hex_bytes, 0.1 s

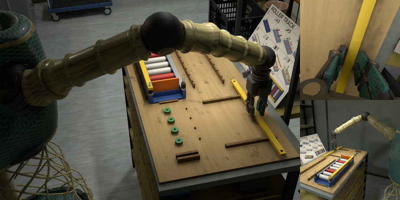R 362 938 1174, 0 100 0, 98 0 19, 29. Base. Camera 989, -3 60 80, 100 5 0

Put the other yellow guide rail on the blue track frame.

80A7F9809800800800BE4800800800
